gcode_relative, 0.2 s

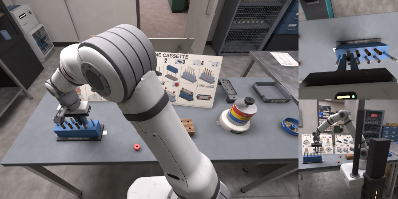R 396 425 125, 0 0 -100, 4 100 0, 10. Base. Camera 3 145 684, 68 -4 -73, -6 -100 0

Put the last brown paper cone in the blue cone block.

G91 G1 X0.3 Y0.2 Z-13.0 A0.0 B0.0 C0.0 S8.4
